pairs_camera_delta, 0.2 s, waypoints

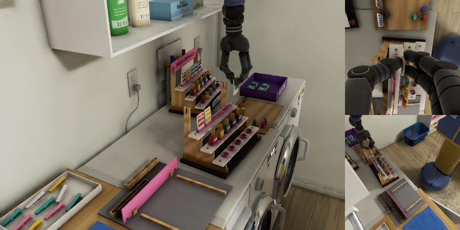R 246 -141 1287, 11 90 42, 82 16 -55, 0, tips 0 -10 177, 15 10 178, -15 13 178. Camera 720, -4 -89 -46

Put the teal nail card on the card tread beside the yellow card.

position x=-36 y=+31 z=-41 rotation rx=+0.1 ry=-0.1 rz=+1.2 grip=+1 thumb thumb_x=+0 thumb_y=+2 thumb_z=-1 index index_x=+0 index_y=-2 index_z=-1 middle middle_x=+0 middle_y=-1 middle_z=+0
